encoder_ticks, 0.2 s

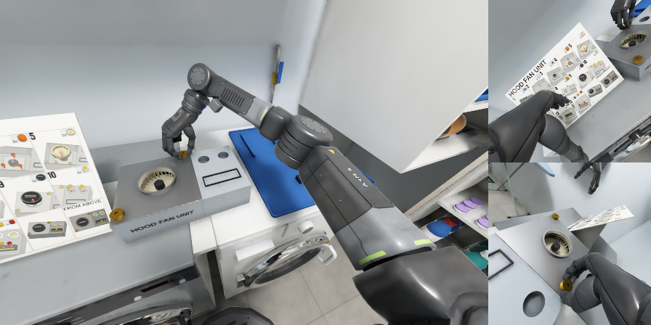R joints 99 10 -73 48 113 -87 -64, 584 2 110, 0 0 -100, -24 97 0, 19, tips 15 29 124, 24 63 126, 7 63 125, -10 40 65, -21 39 59. L joints 124 100 -75 124 97 -92 20, 332 422 203, 0 0 -100, -100 9 0, 96, tips 15 12 123, 21 -106 124, 4 -106 125, -13 -107 122, -28 -104 102. Torso joints 203. Base. Head -20 35. Camera 143 -27 444, 69 -28 -67, -34 -94 5
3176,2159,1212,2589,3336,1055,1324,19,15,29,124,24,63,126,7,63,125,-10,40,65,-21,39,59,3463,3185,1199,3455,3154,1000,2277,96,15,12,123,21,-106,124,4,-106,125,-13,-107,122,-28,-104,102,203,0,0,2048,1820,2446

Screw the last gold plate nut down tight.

3177,2261,1177,2803,3250,1229,1670,3,16,39,122,23,56,124,7,58,124,-10,40,62,-20,39,56,3464,3185,1199,3455,3155,999,2276,96,15,12,123,21,-106,124,4,-106,125,-13,-107,122,-28,-104,102,203,0,0,2048,1820,2446
